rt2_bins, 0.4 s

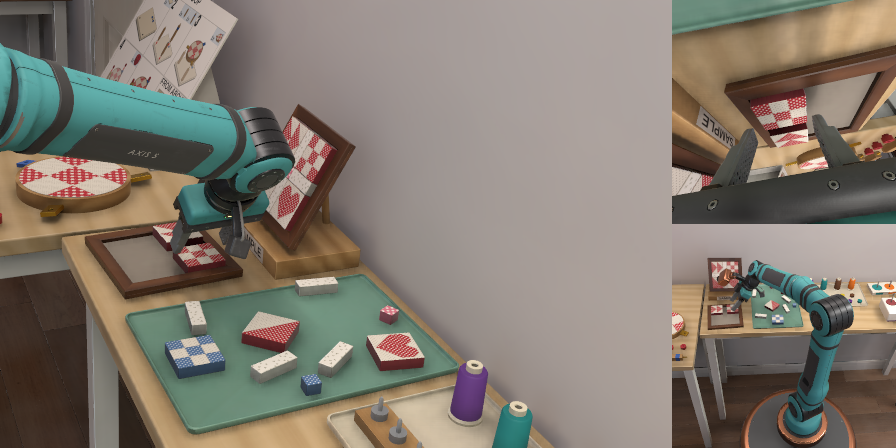R 346 465 50, -26 52 -81, -90 -44 0, 63. Camera 366 -694 635, 13 90 -43, 99 -10 9

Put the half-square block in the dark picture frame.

0 160 69 142 130 128 190 95
